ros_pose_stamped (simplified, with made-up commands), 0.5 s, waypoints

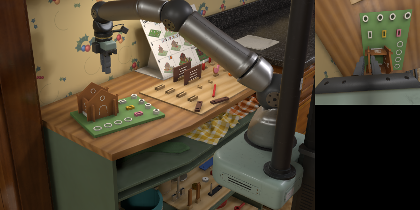R 697 95 166, 0 -2 -100, -97 25 0, 17. Base. Camera -477 1139 748, 60 -68 -43, -75 -66 -1
pose: {position: {x: 0.6974, y: 0.0949, z: 0.1664}, orientation: {x: 0.613, y: -0.790, z: 0.008, w: 0.006}}
gripper: {position: 0.0171}
base: {forward: 0.0000, left: 0.0000, turn_left: 0.000}

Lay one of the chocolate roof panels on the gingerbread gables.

pose: {position: {x: 0.6535, y: -0.0997, z: 0.1467}, orientation: {x: 0.659, y: -0.749, z: 0.050, w: 0.046}}
gripper: {position: 0.0221}
